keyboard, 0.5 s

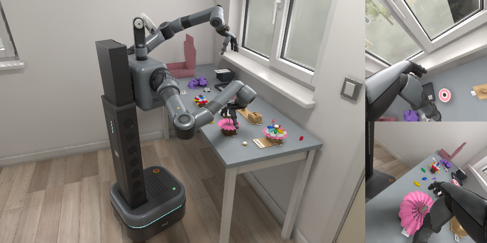R 246 688 1207, -1 100 -1, -30 0 95, 96, tips 17 -31 112, 31 123 112, 6 124 113, -20 124 110. L 282 409 1595, 0 100 0, -81 0 -59, 96, tips 17 13 122, 29 -106 123, 6 -107 125, -18 -107 121. Base. Camera 757, -1 49 87, 100 1 0

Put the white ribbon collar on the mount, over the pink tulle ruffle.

R> d4 r45 w53
